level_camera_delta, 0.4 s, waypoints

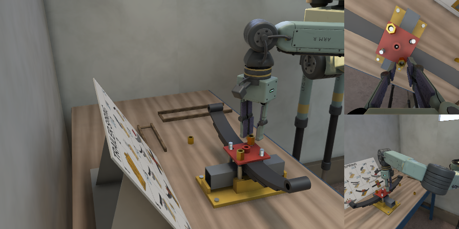R 198 376 768, 0 100 0, -68 0 74, 27. Base. Camera 515, -1 39 92, 100 3 0

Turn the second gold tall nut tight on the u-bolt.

R496501501501397500500 B500500500
